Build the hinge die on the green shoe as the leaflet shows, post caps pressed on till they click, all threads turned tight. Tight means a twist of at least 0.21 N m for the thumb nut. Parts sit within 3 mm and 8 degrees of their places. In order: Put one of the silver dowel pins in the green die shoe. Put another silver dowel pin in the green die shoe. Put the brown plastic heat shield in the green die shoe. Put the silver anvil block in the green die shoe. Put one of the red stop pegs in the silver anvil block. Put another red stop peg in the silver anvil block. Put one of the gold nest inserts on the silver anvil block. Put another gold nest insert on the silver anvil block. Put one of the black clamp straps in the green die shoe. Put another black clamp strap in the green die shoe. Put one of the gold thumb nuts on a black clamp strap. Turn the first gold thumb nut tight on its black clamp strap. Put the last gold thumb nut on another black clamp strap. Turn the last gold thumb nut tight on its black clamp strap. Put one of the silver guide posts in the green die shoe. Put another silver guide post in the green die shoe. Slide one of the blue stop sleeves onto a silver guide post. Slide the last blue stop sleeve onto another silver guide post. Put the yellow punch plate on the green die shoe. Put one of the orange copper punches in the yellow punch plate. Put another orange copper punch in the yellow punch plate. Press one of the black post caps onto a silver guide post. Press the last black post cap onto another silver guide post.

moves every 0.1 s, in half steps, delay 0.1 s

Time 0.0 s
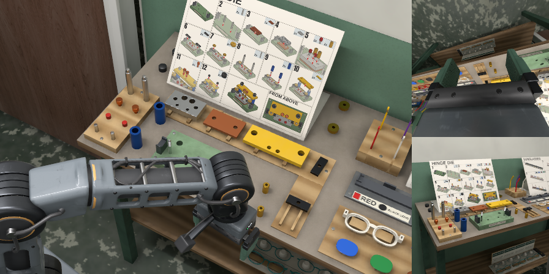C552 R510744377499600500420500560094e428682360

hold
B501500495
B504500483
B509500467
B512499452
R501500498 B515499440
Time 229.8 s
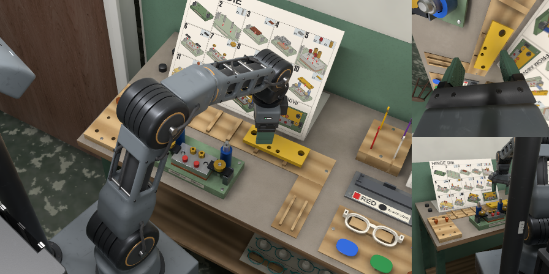C552 R537765462500600499503501600071e479686408

R527532512501536498500
R528534513501536498500
R527536512500534500500
R522538511500530500500
R516538508500524500500
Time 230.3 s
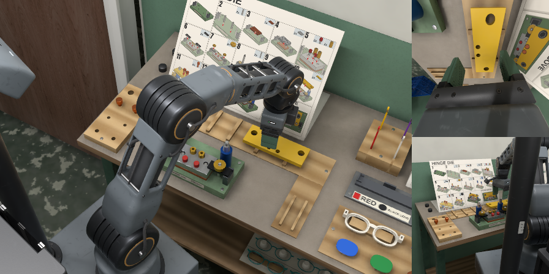C552 R544775465500600499536501593071e486691414

R512534505501518498500
R507528504501510498500
R504514501
R500504500
R500500500500500500500
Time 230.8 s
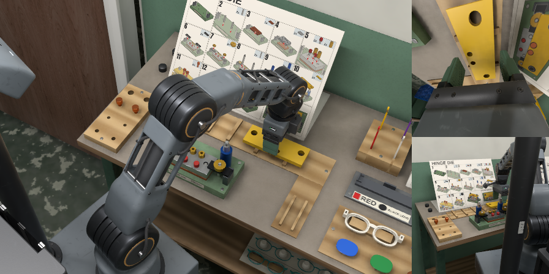C552 R547783466500600499549501587071e490694417

hold
R500502500
R498510499
R498522499
R501526498
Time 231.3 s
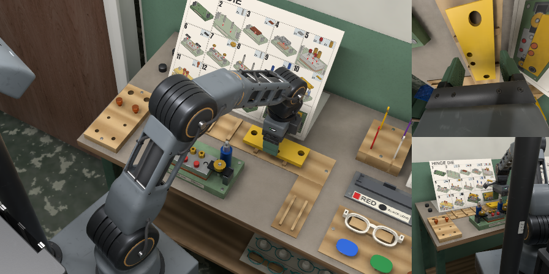C552 R547784466500600499549501587071e490694417

R501524498
R500516500
R500508500
hold
R500502500
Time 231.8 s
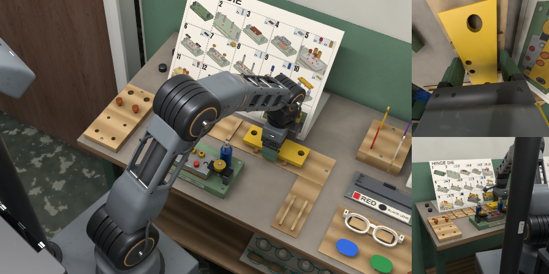C552 R547789466500600499549501587071e492695419

R500500500500500500460
R500500500500500500460
R500500500500500500460
hold
R500500500500500500460
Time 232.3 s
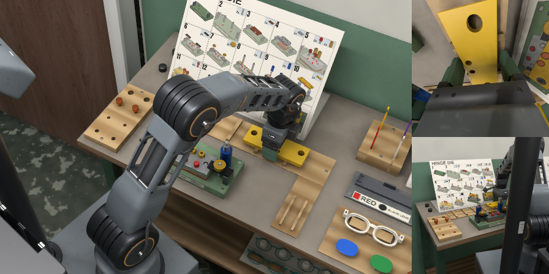C552 R547789466500600499549501587068e492695419

R500500500500500500460
R500500500500500500490
R500500500500500500490
R500500500500500500490
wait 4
R500480500
R496460502
R487434503
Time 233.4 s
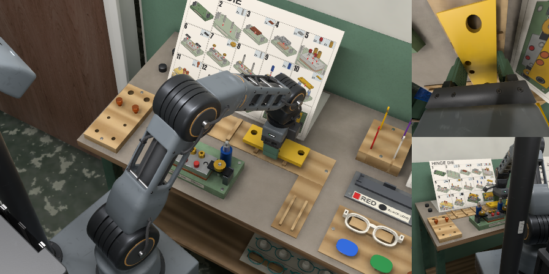C552 R547787466500600499549501587058e492695418

R473416504
R454410506
R437416507
R423428508
R413438511
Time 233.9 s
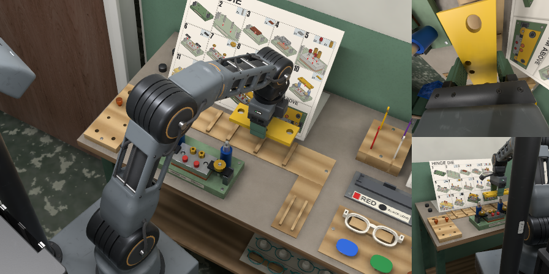C552 R535767468500600499549500587058e481688412

R404450511
R403464510
R414480509
R431494508
R454508506
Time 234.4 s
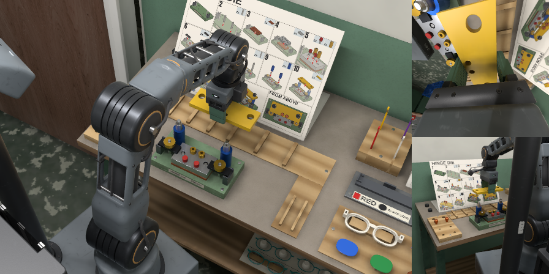C552 R511758470501600499549500587058e468683403

R475512502
R492508501
R497500500
hold
hold
R492496485
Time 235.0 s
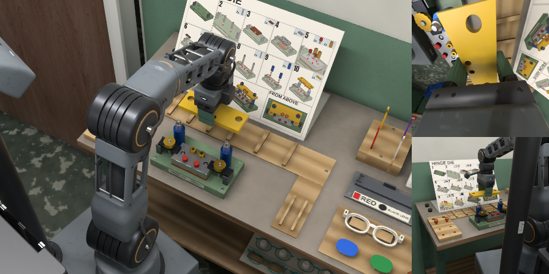C552 R506761471500600499549501587058e466683402

R483498467
R475496455
R473498451
R475498458
R483496470
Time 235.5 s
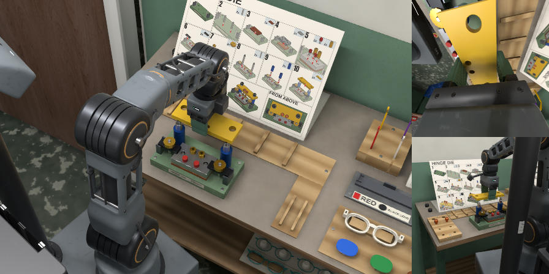C552 R502761462500600499549500587058e461682394

R490496484
R496496492
R498502499
R500508500
R500510500
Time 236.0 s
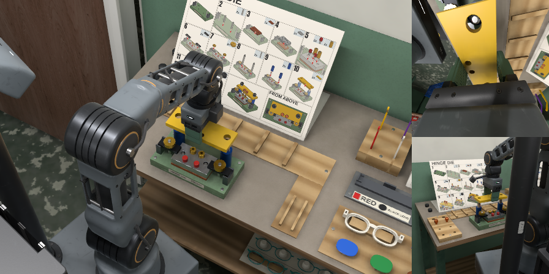C552 R499762458500600499549500587058e459681390

R500508500
R500502500
hold
hold
hold
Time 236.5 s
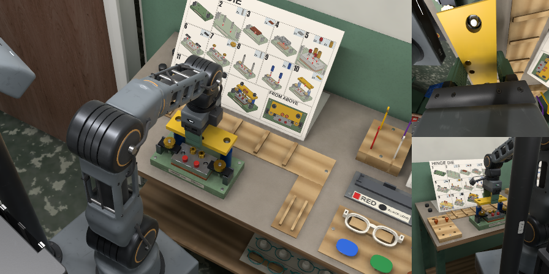C552 R499765458500600499549501587058e460681391

hold
R500496497
R500500497
R498504499
R500506500
R500504500
R500504500
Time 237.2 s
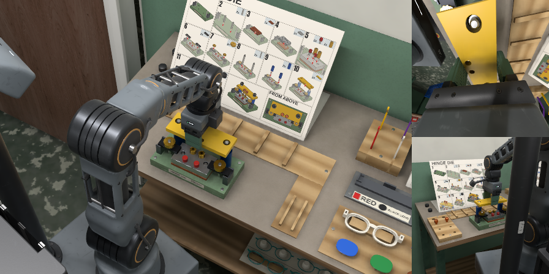C552 R499767458500600499549501587058e460681391

R500506500
R500506500
R500506500
R500504500
R500504500
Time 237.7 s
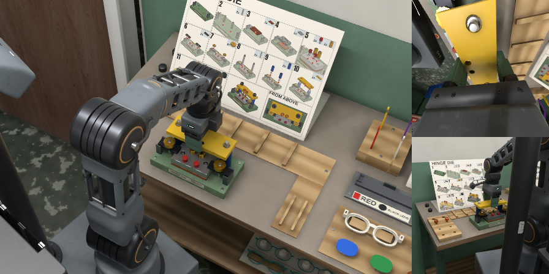C552 R499769458500600499549501587058e461682392

R500504497
R500506497
hold
R500502500
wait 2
R500496500
hold
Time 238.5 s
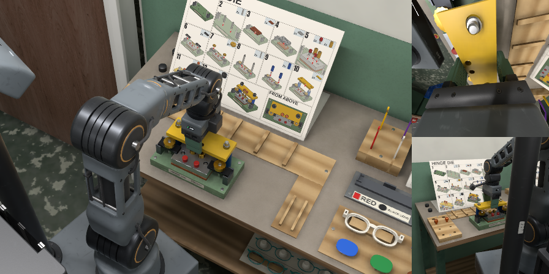C552 R499771458500600499549501587058e461682393

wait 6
R500500500500500500510
R500500500500500500507
hold
hold
hold
hold
R500496500
R500484500
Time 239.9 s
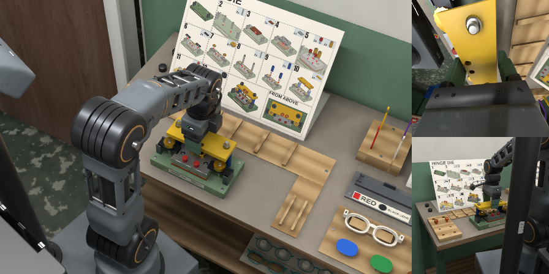C552 R499771458500600499549501587065e461682393

R493468505
R473458519
R452458538500500500466
R435470555
R425484565
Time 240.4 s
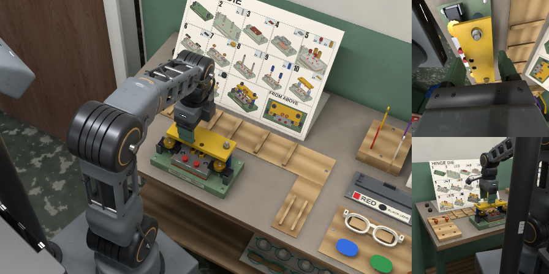C552 R495764461501600499549500587065e460681391

R419496568
R419506568500500503500
R419516568
R421528567
R423540564
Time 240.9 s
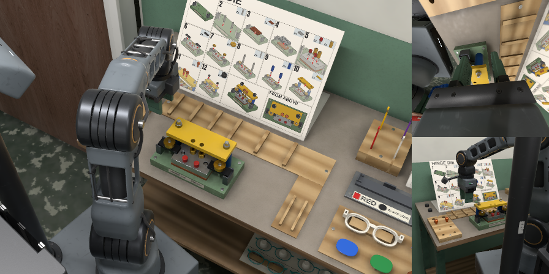C552 R472762480501600499549501587036e461682402

R431550557
R448556543
R467556527
R484548516
R495534506
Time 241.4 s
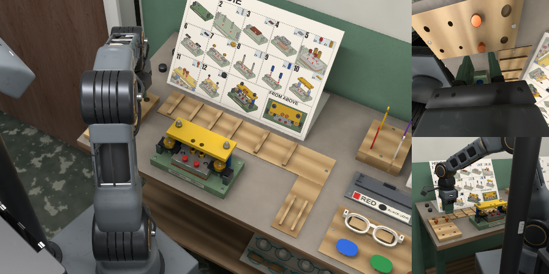C552 R456775493500600499549501587031e458687418

R499516502
hold
hold
R501502498
R503508500
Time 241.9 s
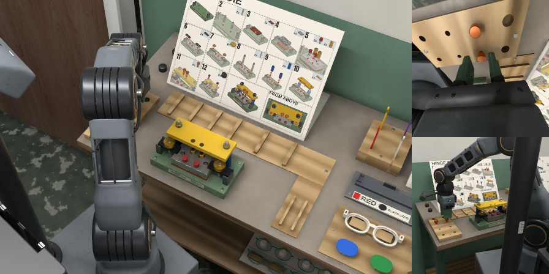C552 R455779494500600499549501587031e458688420

R504514501
R504518501
R502520501
R500514500
R500508500
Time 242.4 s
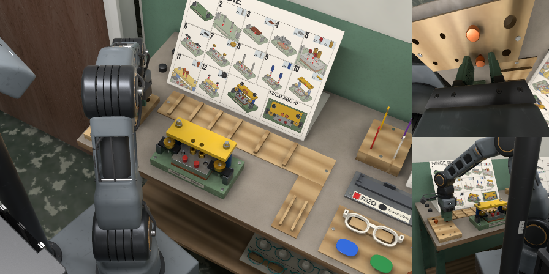C552 R456784494500600499549501587031e458689422

R500504500
hold
hold
R500500500500500500469
hold
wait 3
